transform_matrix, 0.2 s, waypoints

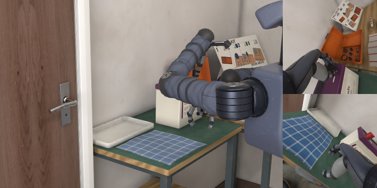R 421 32 67, -1 -1 -100, 91 41 -1, 60, tips 15 9 124, 23 84 125, 6 84 126, -10 41 66, -21 40 59. L 636 -123 219, 22 -2 -98, -84 51 -19, 21, tips 15 -29 124, 24 -64 125, 6 -66 124, -10 -43 56, -22 -42 51. Base. Camera -884 1220 687, 79 -55 -27, -57 -82 0
right matrix: -0.410 0.912 -0.005 0.421 0.912 0.410 -0.006 0.032 -0.004 -0.007 -1.000 0.067; gripper: 0.060; thumb: 0.015 0.009 0.124; index: 0.023 0.084 0.125; middle: 0.006 0.084 0.126; ring: -0.010 0.041 0.066; little: -0.021 0.040 0.059
left matrix: -0.501 -0.838 0.218 0.636 -0.860 0.510 -0.015 -0.123 -0.099 -0.195 -0.976 0.219; gripper: 0.021; thumb: 0.015 -0.029 0.124; index: 0.024 -0.064 0.125; middle: 0.006 -0.066 0.124; ring: -0.010 -0.043 0.056; little: -0.022 -0.042 0.051
base: 0.000 0.000 0.000

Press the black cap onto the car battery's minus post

right middle: 0.006 0.085 0.126
left matrix: -0.501 -0.837 0.219 0.636 -0.860 0.510 -0.015 -0.123 -0.099 -0.196 -0.976 0.212; gripper: 0.005; thumb: 0.018 -0.053 0.115; index: 0.022 -0.052 0.121; middle: 0.006 -0.054 0.120; ring: -0.011 -0.042 0.056; little: -0.021 -0.041 0.051
